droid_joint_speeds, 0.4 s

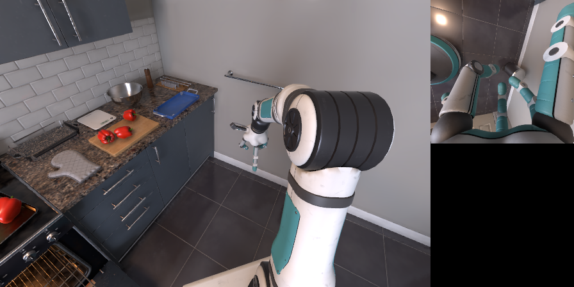R joints 19 13 111 2 37 68, 590 -172 1100, 33 -9 -94, 2 -99 10, 28, tips 0 -22 147, 111 -36 131, 13 17 146, -13 17 146, -111 -36 131. Torso joints 723. Base. Head -16 41. Camera 19 165 1677, 72 -21 -66, -28 -96 0

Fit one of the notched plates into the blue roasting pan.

[0.00, 0.00, 0.00, 0.00, 0.00, 0.00, 0.83, 0.000, 0.000, 0.000, 0.000, 0.000, 0.000, 0.000, 0.000, 0.000, 0.000, 0.000, 0.000, 0.000, 0.000, 0.000, 0.000, 0.100, -0.045, 0.079, 0.00, 0.00]
